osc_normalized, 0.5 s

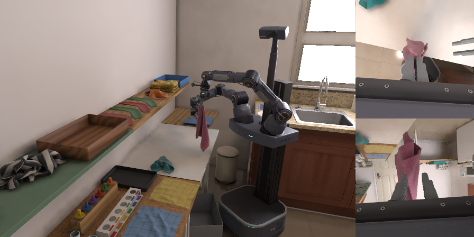R 359 -323 975, 31 87 -39, -94 34 0, 27. L 451 -196 1135, 13 -10 -99, -63 -78 0, 3. Base. Camera 1532 1277 1670, -49 -81 -33, -86 51 1

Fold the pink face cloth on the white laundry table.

[0.000, 0.012, -0.003, 0.009, -0.010, 0.025, 0.50, 0.004, -0.012, -0.002, 0.004, 0.001, -0.182, 1.00, 0.000, 0.000, 0.000]
